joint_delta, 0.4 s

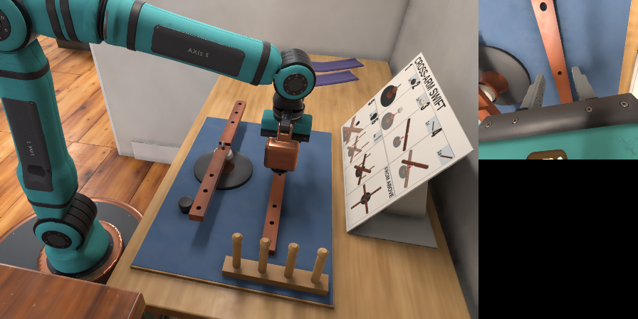R joints -3 2 104 1 73 101, 670 37 75, 0 1 -100, 99 -13 0, 46. Camera 597 -617 609, -4 77 -64, 100 7 2

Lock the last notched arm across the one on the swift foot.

R542498522495481460500
